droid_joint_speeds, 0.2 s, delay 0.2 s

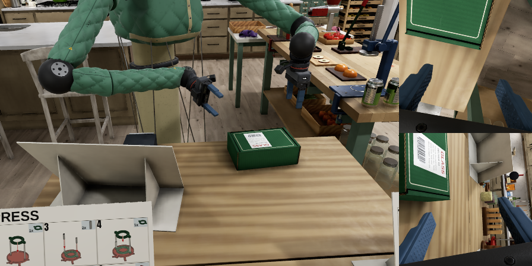R joints 45 47 -97 130 -34 -85 7, 585 -114 974, 96 4 -29, 29 1 96, 80. L joints 55 34 -66 99 62 -96 -61, 766 117 991, 0 0 -100, -88 47 1, 80. Torso joints 874. Base. Camera 1410 -792 1449, -71 51 -49, 59 81 -2

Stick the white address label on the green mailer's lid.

done
